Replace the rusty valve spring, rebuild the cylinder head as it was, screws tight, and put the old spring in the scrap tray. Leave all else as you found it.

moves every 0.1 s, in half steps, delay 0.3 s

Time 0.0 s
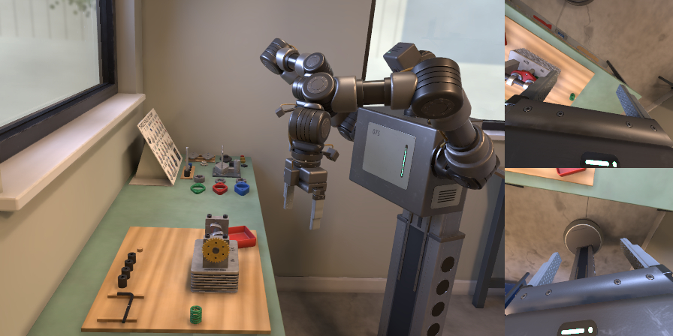C518 R543598596500600500459500591110e521523655 L530604481500600500541500409110e593525477

hold
R500496500 L500496500
R500484500e500484500 L500484500e500484500
R500468500e500468500 L500468500e500468500
R502452500e500454500 L500452500e500454500
R502444502e504448502 L502444500e502450504
R502442500e504448502 L502442500e502448504
R500448500e502452502 L502448500e500452502
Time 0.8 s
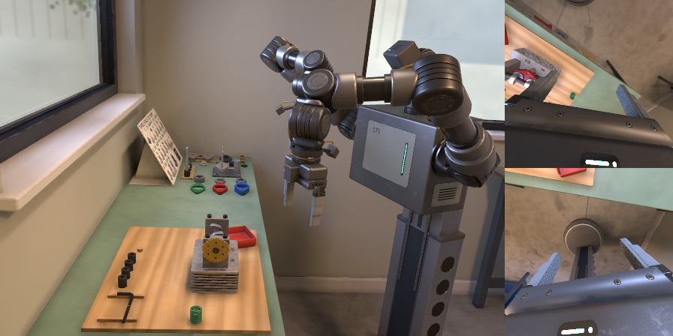C518 R543595596500600500459500591110e522520655 L530601481500600500541500409110e593522477

R500456500e500456500 L500454502e500456500
R498458500e500456500 L498458500e500456500
R500460500e498456500 L500460500e500456500
R500456500e498456500 L500456500e500454500
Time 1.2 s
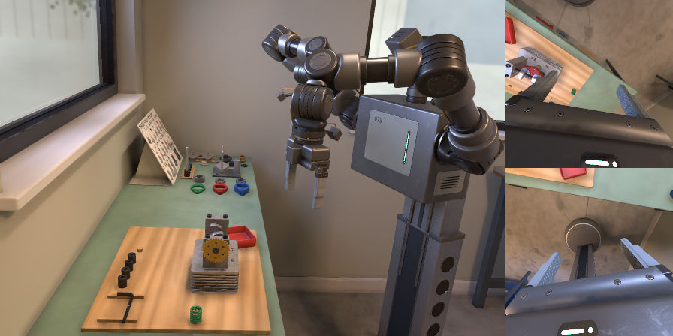C518 R543585596500600500459500591110e522510656 L530590481500600500541500409110e593513478

R502454500e498454500 L502454500e500454498
R500456500e498456498 L500456500e500456498
R500466500e496460498 L500466500e498460496
R500480500e496474498 L500480500e498474496
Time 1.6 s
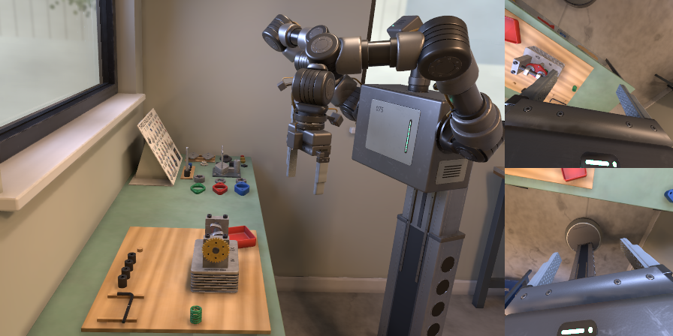C518 R543576596500600500459500591110e522502656 L530582481500600500541500409110e593504478

hold
L500500500
hold
hold
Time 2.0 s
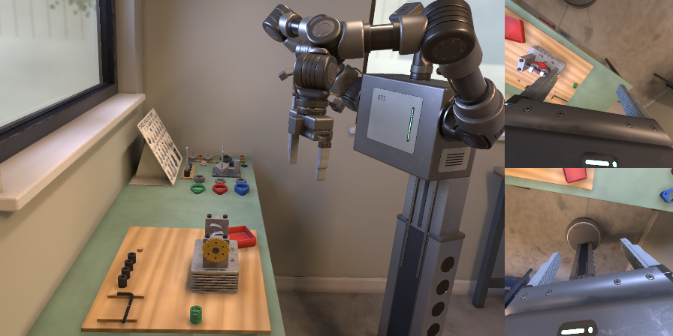C518 R543570596500600500459500591110e521494655 L530575481500600500541500409110e593496477

hold
B500500499
B504500492
B509500480
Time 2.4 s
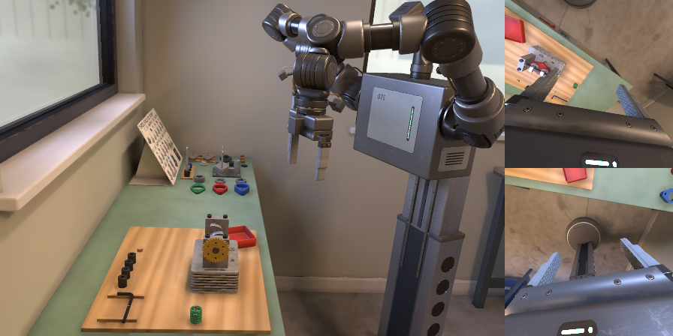C518 R543570596500600500459500591110e521494655 L530575481500600500541500409110e593496477

L496500502 B516500466
B522499454
R492502505 B527499442
B531498433
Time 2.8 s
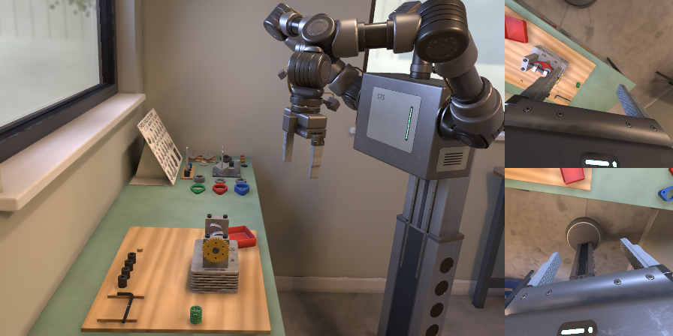C518 R542569598500600500462500593110e521494657 L525575484500600500538500407110e589496478

L496500504 B534498427
L500498504 B537497422
B537497421
R500500502 B537497422
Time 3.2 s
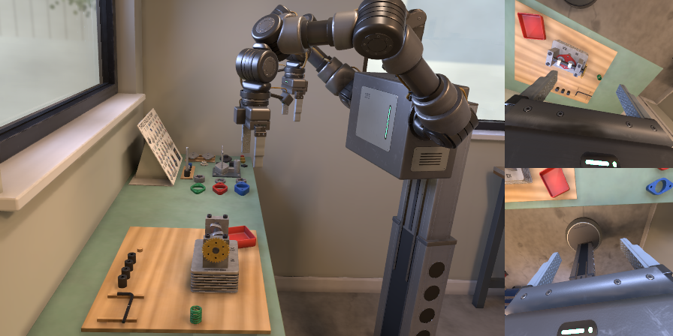C518 R532570612500600500479500598110e523494672 L496575502500600500521500402110e562496484

B536497426
B533498431
B529498439
B524498447
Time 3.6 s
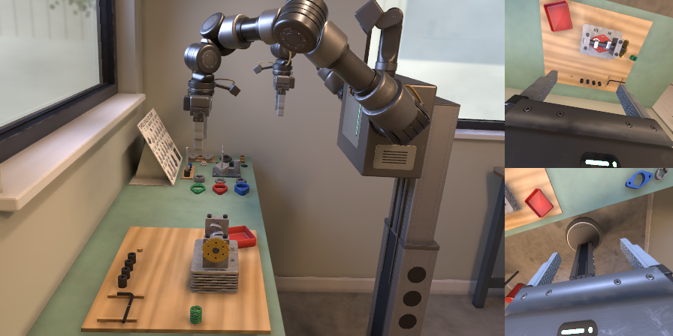C518 R524570631500600500501500600110e528494692 L463575533500600500498500400110e523496500

L506496496 B520499458
B514499472
R502498496 L504498494 B507499486
R501498492 L503500492
